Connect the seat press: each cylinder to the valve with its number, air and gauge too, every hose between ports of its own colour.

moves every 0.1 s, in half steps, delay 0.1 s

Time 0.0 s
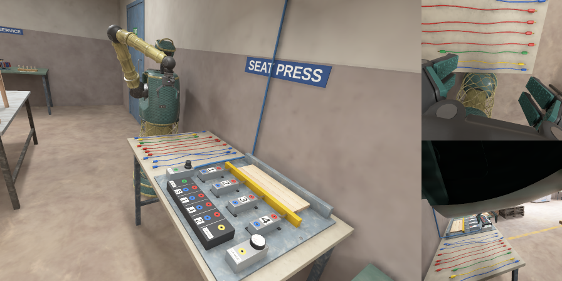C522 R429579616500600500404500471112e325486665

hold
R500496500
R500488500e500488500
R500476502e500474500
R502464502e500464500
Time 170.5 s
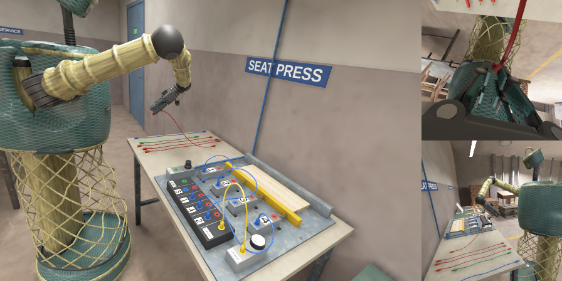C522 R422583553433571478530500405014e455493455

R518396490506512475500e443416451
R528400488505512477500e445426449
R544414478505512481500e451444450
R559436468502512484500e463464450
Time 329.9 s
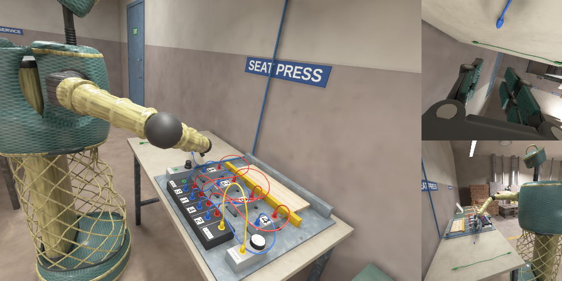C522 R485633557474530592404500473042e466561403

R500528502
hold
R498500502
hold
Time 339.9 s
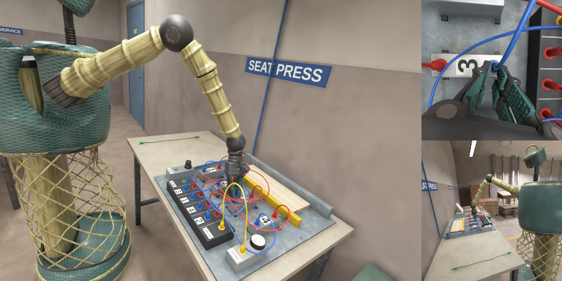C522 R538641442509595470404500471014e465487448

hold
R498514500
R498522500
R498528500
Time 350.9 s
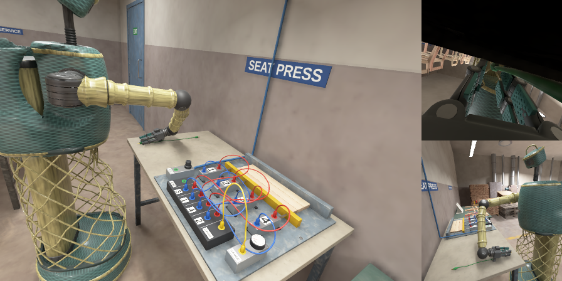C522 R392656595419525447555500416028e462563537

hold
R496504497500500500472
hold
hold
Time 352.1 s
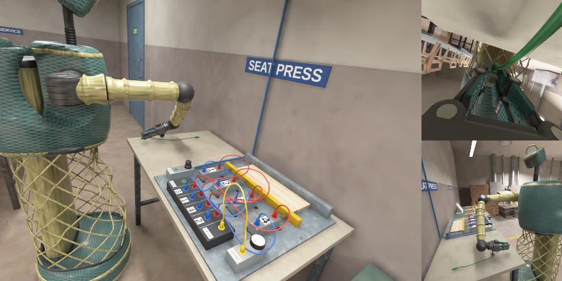C522 R396643591420531448555501416014e466551532

R511482492500500498500e509486483
hold
R500500500
hold
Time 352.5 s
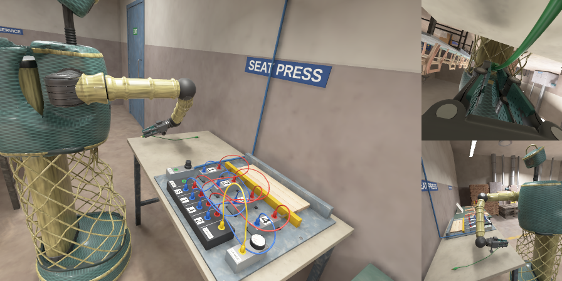C522 R398640590420532448554500416014e468546528

R502498498
R519484483503500496500
R539468465505500491500
R558456452508500487500
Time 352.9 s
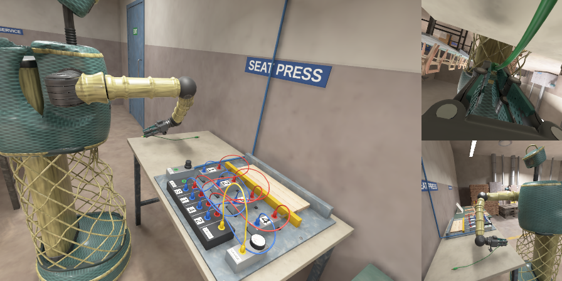C522 R401638587421534449555500416014e468544527

R567452443508500487500e521424428
R576452438508500485500e520428418
R576456434510500485500
R576460434510498485500
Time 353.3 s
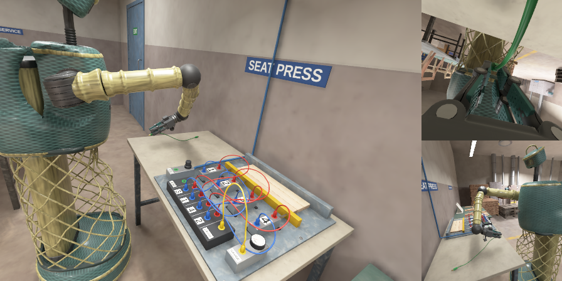C522 R417628574425546452554500416014e473527511

R576460434508498485500e505436422
R578462437508500485500e502440417
R578464435508500485500e498442419
R578464435508500485500e496448419
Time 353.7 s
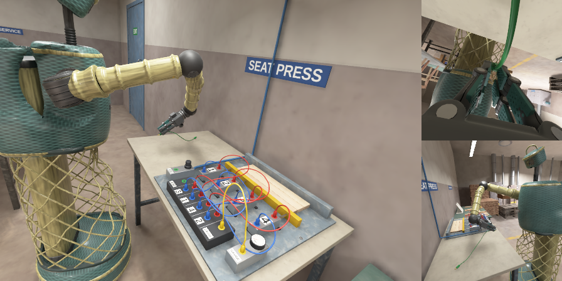C522 R434619560431558457554501416014e474512493

R578462435509500483500e492448418
R576464434509500483500e488452419
R576464434508500485500e485458421
R576464434508500485500e483462421
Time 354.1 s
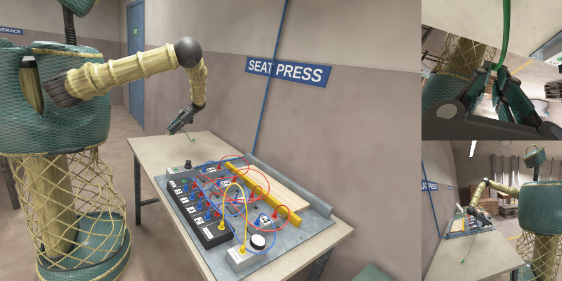C522 R452611545438569462553501415014e473501474

R577464432508500485500e482464418
R573464430508498485500e480468418
R570466425509498483500e476470416
R564470421509500483500e471472411
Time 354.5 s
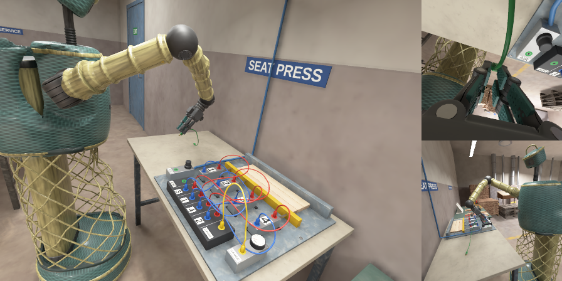C522 R469603530447578467554501416014e469493455

R557474415509500483500e467476408
R546478408509500483500e464482402
R535484402509500481500e457486393
R517494397511500481500e450492385
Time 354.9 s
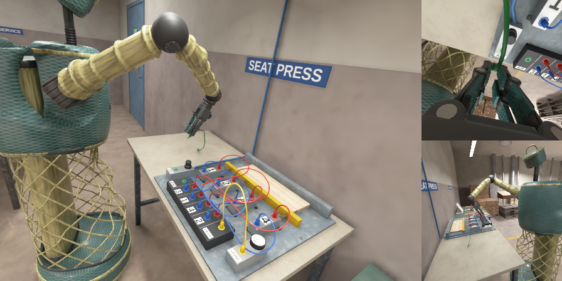C522 R481598510457586474553501415014e462488433

R501502397511500481500e445500381
R488516401511500479500e441508380
R478530404511500477500e435520379
R476548414514500476500e435534381
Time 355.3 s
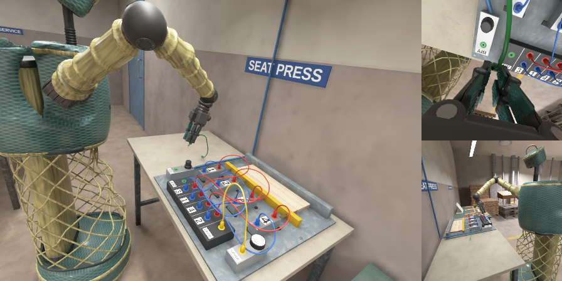C522 R480600487471594483553501415014e450488406

R479562422516500472500e434550383
R483576435519500466500e435562391
R489584450519500464500e438574398
R493584465522502463500e442586411
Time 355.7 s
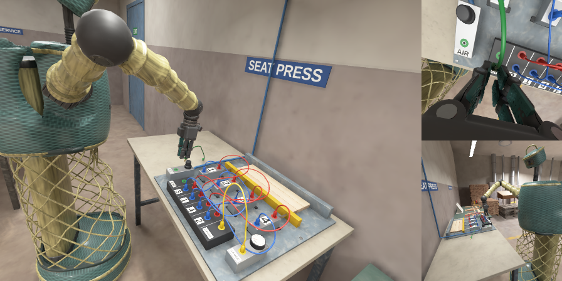C522 R476615471493600496553501415014e436499380

R496582475522502463500e444592417
R498568484519500468500e454584439
R499552490514500476500e464568454
R501528496506500487500e480540473
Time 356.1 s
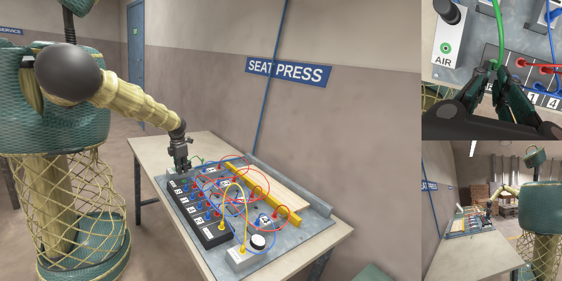C522 R476632466518598512553501415014e424518363

Re495514493
R500500502500500500500
hold
hold
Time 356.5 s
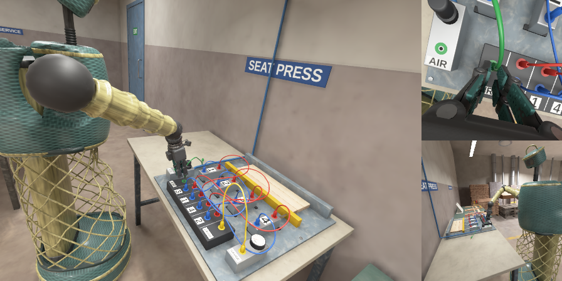C522 R475634466521597514553500415014e422523359

R498506500
R498514502500500498500
R498518502
R496520499502500498500
